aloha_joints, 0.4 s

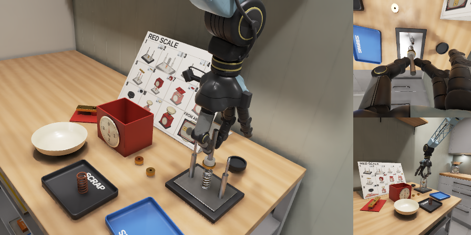R joints 45 38 6 93 -3 47 -13, 621 -470 155, 5 -1 -100, 91 -42 5, 6, tips 0 -16 176, 30 98 175, 0 13 178, -30 103 173. Torso joints 516. Camera 72 -541 514, 84 25 -49, 34 -94 9
[0.778, 0.671, 0.101, 1.616, -0.049, 0.814, -0.235, 0.04, 0.000, -0.016, 0.176, 0.030, 0.098, 0.175, 0.000, 0.013, 0.178, -0.030, 0.103, 0.173, 0.516]

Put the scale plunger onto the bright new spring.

[0.778, 0.692, 0.101, 1.622, -0.048, 0.791, -0.236, 0.00, 0.000, -0.006, 0.171, 0.030, 0.098, 0.176, 0.000, -0.003, 0.170, -0.030, 0.108, 0.170, 0.516]
